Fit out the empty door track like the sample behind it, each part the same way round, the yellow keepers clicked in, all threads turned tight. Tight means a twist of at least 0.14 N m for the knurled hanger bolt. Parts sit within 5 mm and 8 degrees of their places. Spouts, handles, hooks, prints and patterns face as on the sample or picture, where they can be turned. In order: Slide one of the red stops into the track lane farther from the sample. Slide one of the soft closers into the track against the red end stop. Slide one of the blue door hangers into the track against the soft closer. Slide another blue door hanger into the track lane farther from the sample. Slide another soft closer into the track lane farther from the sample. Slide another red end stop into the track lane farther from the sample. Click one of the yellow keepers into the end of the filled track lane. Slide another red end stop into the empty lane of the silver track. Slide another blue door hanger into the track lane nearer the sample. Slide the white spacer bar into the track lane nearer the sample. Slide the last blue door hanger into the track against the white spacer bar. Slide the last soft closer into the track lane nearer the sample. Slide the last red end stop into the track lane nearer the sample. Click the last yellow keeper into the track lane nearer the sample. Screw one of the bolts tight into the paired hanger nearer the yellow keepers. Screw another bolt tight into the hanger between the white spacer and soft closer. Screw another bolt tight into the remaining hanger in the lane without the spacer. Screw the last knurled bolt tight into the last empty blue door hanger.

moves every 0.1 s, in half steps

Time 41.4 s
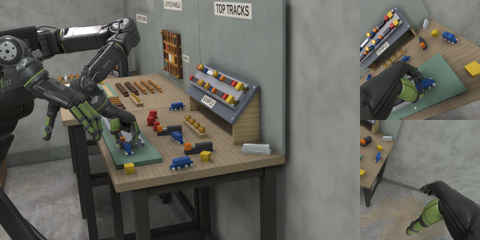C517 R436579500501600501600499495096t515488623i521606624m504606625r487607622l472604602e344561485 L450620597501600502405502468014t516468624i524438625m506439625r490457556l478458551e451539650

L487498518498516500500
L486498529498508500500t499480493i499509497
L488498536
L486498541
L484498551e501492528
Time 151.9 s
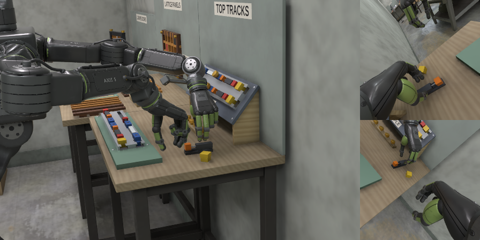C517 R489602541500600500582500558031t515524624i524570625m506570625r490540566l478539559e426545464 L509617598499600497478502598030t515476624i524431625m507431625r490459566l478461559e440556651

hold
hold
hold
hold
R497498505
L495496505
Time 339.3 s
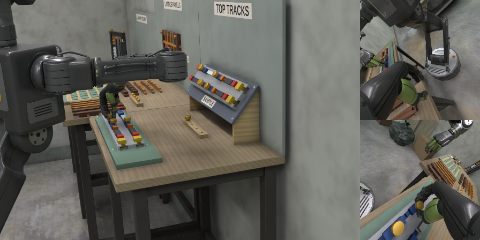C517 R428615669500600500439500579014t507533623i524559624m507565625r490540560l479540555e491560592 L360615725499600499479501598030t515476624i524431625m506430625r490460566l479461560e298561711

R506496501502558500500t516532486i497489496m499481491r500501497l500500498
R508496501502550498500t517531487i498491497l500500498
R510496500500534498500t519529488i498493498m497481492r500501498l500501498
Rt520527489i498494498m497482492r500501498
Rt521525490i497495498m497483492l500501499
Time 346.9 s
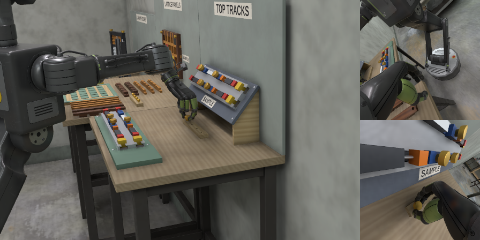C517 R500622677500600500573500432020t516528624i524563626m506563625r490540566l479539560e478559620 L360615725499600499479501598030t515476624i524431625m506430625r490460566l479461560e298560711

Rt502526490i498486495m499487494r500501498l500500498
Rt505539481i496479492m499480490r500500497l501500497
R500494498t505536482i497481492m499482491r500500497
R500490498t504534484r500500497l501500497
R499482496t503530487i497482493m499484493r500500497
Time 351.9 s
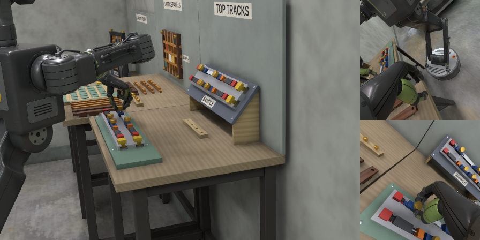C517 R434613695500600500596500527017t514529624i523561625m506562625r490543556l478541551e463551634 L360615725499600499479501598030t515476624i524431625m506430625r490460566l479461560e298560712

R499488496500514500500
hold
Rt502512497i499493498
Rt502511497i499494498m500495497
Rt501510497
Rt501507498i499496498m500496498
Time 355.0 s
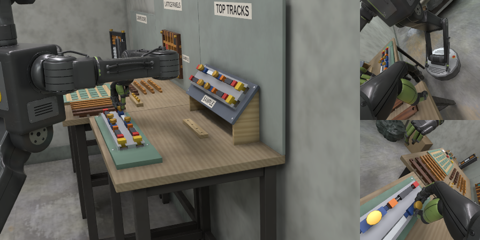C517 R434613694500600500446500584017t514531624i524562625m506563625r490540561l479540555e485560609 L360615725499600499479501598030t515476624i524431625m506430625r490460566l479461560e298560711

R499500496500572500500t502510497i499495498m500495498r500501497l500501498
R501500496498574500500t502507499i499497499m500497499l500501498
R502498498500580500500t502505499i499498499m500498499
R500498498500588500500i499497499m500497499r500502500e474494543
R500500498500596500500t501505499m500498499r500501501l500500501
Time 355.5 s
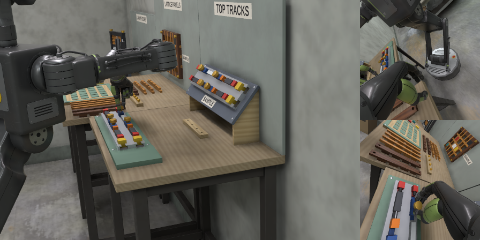C517 R434613694500600500517500599019t515529624i524562625m507563625r490541558l478541552e482555614 L360615725499600499479501598030t515476624i524431625m506430625r490460566l479461560e298561711

R500500498500604500500t501506499m499497499
R500498498500608500500t501509498i499495499m499495499e441504574
R502498498500608500500t501508498i499496499m500496499r500500499
R500500498500596500500t501503499i500499499m500499499r500500499
R499500496500578500500t500499500i500501500m501501500e445494549 Le502502502
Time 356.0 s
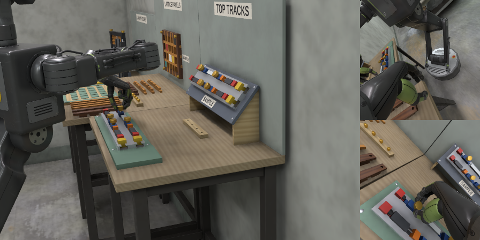C517 R434613694500600500591500541019t514529624i524562625m506563625r490542558l478541553e467558631 L360615725499600499479501598030t515476624i524431625m506430625r490460566l479461560e298560712

R499498496500520500500t501497500i500504500m500504500
R500498498500458500500t501495500i500505500m500505500e521476480
R503500495498418500500
R501498496500398500500i500504500r500500502l500499501
R499498496500392500500m500501500r500498503l501499504
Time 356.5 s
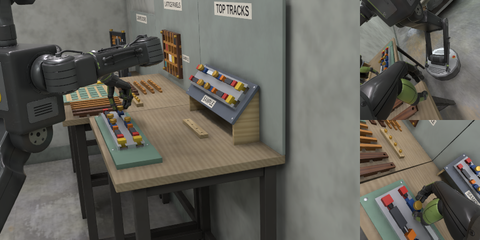C517 R434614694500600499576500565029t515524624i524567625m506568625r490542558l478541553e474553625 L360615725499600499479501598030t515476624i524431625m506430625r490460566l479461560e298560712

R500496498500394502500r500497504
R500496498500400502500r500498503l500500503
R500498498500406502500r500500502l500500502
R500498498500414502500i499500500r500500502l500500502
R500496500502424502500r500500502e511500480
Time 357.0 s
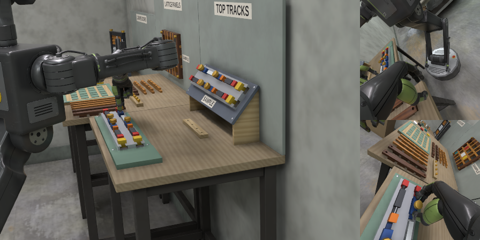C517 R434614694501600499483502599031t515524624i524570625m506569625r490539563l478540558e484554610 L360615725499600499479501598030t515476624i524431625m506430625r490460566l479461560e298560711

R500496500502430502500r500500502
R502496500502430502500t500505500i500496500m500495500r500501502l501499501
R500498498502428502500e495556509
R500498498500424500500t500505500i500496500m500495500e485566523
R501500496500424500500t500502500i500499500m500499500
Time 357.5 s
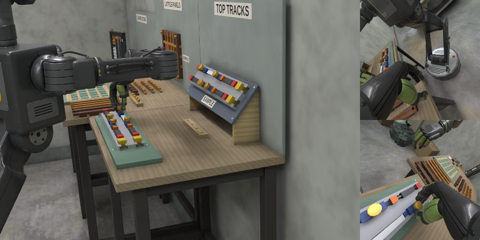C517 R434613694500600500425500566022t515528624i524566625m506564625r490540566l479539560e483563611 L360615725499600499479501598030t515476624i524431625m506430625r490460566l479461560e298560711

R499498496500424500500t501513496i499494498m500494497r500500499l500500499
R499498496500452500500t502526490i499488496m499488494r500500497l500500497
R500498498502512500500t502527489i498486495m499487494
R500496498502558500500m499487495r500500497l501500497e525474466
R501496496500574500500t502523491i498488496m500488495r500500497l501501498
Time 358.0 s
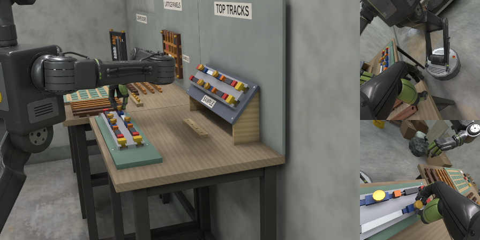C517 R434614695500600500416500555016t515532623i523564625m505563624r491540563l479539556e482564613 L360615725499600499479501598030t515476624i524431625m506430625r490460566l479461560e298561711

R501496496500576500500t502520493i499489497m500489496l501501498
R500498498502574500500r500500497l500500498
R500498498502572500500l500500498e503454493
R499498496500568500500i498490497m500490496r499500497l500500498
R499498496498570500500t502516495i498492498m500492497l500501498
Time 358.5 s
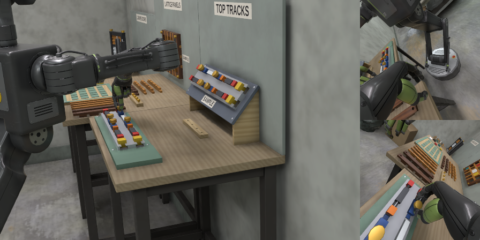C517 R434614694501600500470500595016t515532624i524563625m506563625r491540559l479540553e485554609 L360615725499600499479501598030t515476624i524431625m506430625r490460566l479461560e298560711

R500498498500576502500t502513496i498494498m500493497r500501498e486490525
R500498498500582500500t502515495i499493498l500501499
R500498498500592500500t502516495m500492497r500502499l500501499e464494554
R500498498500602500500t503519493i499491497m500491496
R500498498500608500500t503521492i498490497m500490496
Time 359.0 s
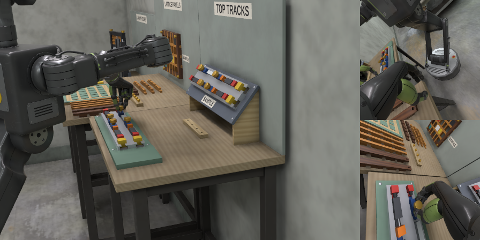C517 R434614694500600500550500587017t515531624i524563625m506563625r490542556l478542551e478552620 L360615725499600499479501598030t515476624i524431625m506430625r490460566l479461560e298561711

R500498498500610498500t503519493i498491497m499491496e432508578
R502498498498600498500t501509498i499496499m500496499
R502498498498584500500t500499500i500501500m500501500e440508554
R499498496498532500500t500497500i500503500m500503500e471482523
R499498496500470500500t500496500i500505500m500504500
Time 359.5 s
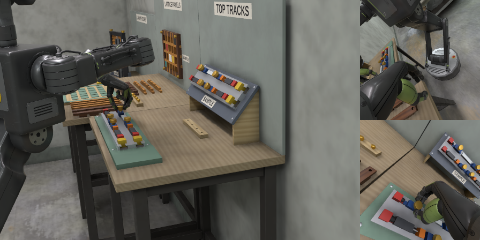C517 R434614695500600500595500530021t514529624i524565625m506564625r490542556l478542551e464552634 L360615725499600499479501598030t515476624i524431625m506430625r490460566l479461560e298560711

R503498495500424500500
R503500493500402500500i500501500m500503500r500499501l500500501
R499498496500394500500t501498500i500500501r500500503l500498504
R498498498500392500500r500499503l500499503
R500496498500398502500i500501500m500501500r500499507l501498505e544498436
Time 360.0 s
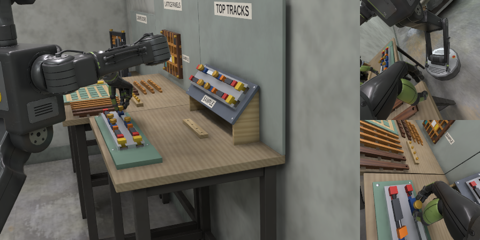C517 R434614694501600499538500593028t515525624i524568626m506569625r490541559l478540554e479551618 L361615725499600499479501598030t515476624i524431625m506430625r490460566l479461560e298560712

R500496498500408502500l501499504
R500496498500416502500l501499504
R500498498500424502500r500500502l500500502
R502498498502430502500
R502498500502432502500r500500501l500500501
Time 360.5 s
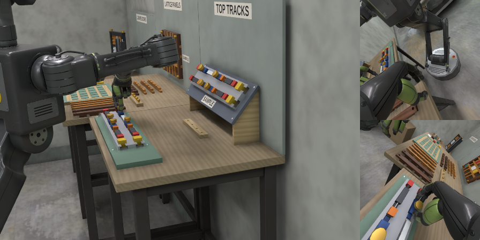C517 R434614694501600499468501595029t515525624i524569625m506569625r490540565l479539559e485552609 L360615725499600499479501598030t515476624i524431625m506430625r490460566l479461560e298561711

R502498500500430500500
R500498498500428500500e491558518
R497496496502426502500t500503500i500496500m500496500e484572525
R499498496502426500500
R501500496500428500500i500496500m500496500
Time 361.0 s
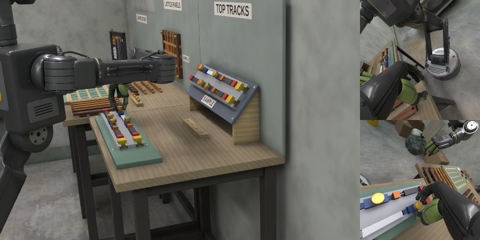C517 R434614694500600500412500548024t515527624i524566625m506566625r490540566l479539560e481565614 L360615725499600499479501598030t515476624i524431625m506430625r490460566l479461560e298560711

R500496498500454500500t500503500i500497500m500497500
R499498496500482500500
R501498496
Rt501515496i499493498m500493497r500500498l500500498
Rt503527490i498487495m499487494r500500497l501500497
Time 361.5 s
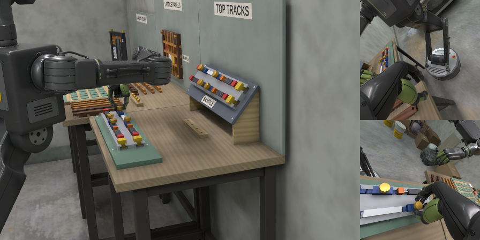C517 R434613694499600500404499528019t515530624i524563625m506564625r490540565l479539559e478567619 L360615725499600499479501598030t515476624i524431625m506430625r490460566l479461560e298560711

Rt503531486i497485494m499484492
R500498498502516500500t502523491i498489496m499487495r500500497l501501497
R500498498502546498500t501520493i498489497r500500497
R502498498500568500500m500488496l500500498e528476461
R502498498500576500500t501519494i499491497m500489496r500500497l500500498
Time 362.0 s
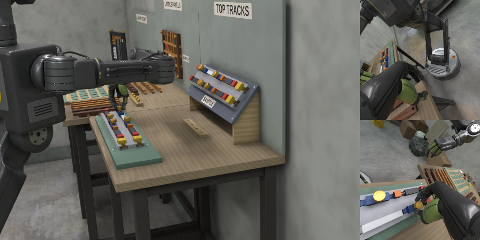C517 R434613694500600500413500549016t516531624i523561625m505563625r491540561l479540555e482564613 L360615725499600499479501598030t515476624i524431625m506430625r490460566l479461560e298560711

R502498498500578500500t501517495i499492498m500491497l500500498
R502500498500574500500t501512496i499494498m500493497r500501497l500501498e510460484
R502500498500570500500t501512497i499495499l500501498e503450493
R501500496500570500500t501510497i499496499m500494498r499501498
R501500496500572500500r499501499l500501499
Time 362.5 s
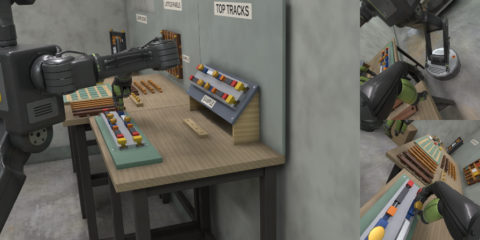C517 R434613694501600500471500596017t515531624i524562625m506564625r490541557l479541552e485553609 L360615725499600499479501598030t515476624i524431625m506430625r490460566l479461560e298561711

R502500498500578500500t501512496i499495498m500492497
R502500498500584500500t501513496i499494498r500502499
R502500498500594500500t501514496m500491497e468498552
R500500498500604500500t501517495i498492498m500490496
R500500498500608500500i498492497e441502574
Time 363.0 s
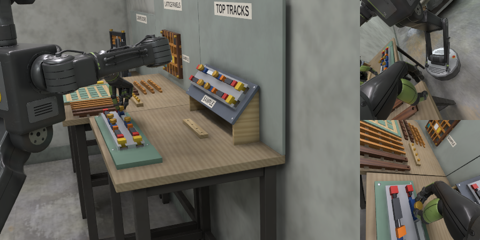C517 R434613694500600500552500585017t515531624i524561625m506563625r490543556l478541551e477553621 L360615725499600499479501598030t515476624i524431625m506430625r490460566l479461560e298560712

R500500498500608500500t502515496i499493498m500491497
R502500498498598500500t501506498i500497499m500496499
R499500496498580500500t501500500i500501500m500501500e442504552
R499500496500526500500t500498500i500504500m500503500e477476518
R501498496500464500500t500496500i500506500m500505500
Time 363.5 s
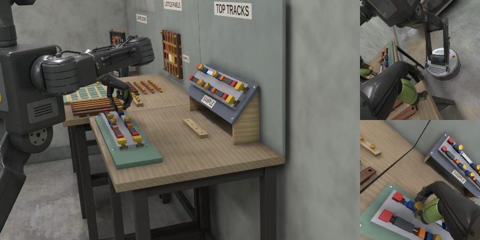C517 R434614695500600500595500530020t515529624i524563625m506565625r490543556l478541551e464552634 L360615725499600499479501598030t515476624i524431625m506430625r490460566l479461560e298561712

R501498496500420500500
R501498496500400500500
R499496496500392500500i500502500m500501500r500499504l500499502
R498496498500392502500l500498505
R498498498500400502500r500497504e543498438
